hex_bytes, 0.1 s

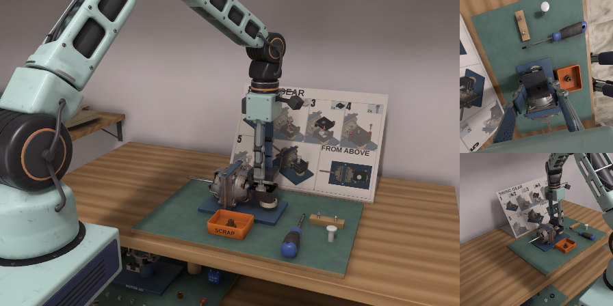R 81 396 1012, 1 100 -1, -37 -1 -93, 51. Base. Camera 533, 0 34 94, 100 0 0

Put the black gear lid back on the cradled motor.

8017FF80E800800800AF9800800800
